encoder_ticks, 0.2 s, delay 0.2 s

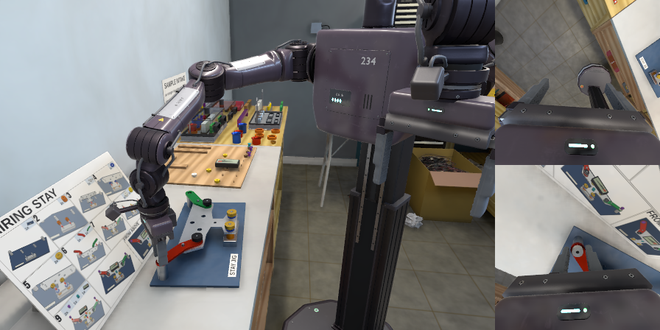R joints 84 19 -109 51 -70 8 135, 612 -193 938, 1 0 -100, -19 -98 0, 31. L joints -25 137 34 105 -77 40 134, 460 304 1248, 0 0 -100, 0 -100 0, 110. Torso joints 849. Base. Camera 880 429 1441, -62 -69 -39, -74 67 -2
3008,2269,809,2631,1254,2140,3587,31,1769,3612,2434,3237,1172,2507,3569,110,849,0,0,2048

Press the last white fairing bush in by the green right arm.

3034,2303,826,2680,1223,2137,3598,34,1769,3612,2435,3238,1172,2507,3570,110,849,0,0,2048
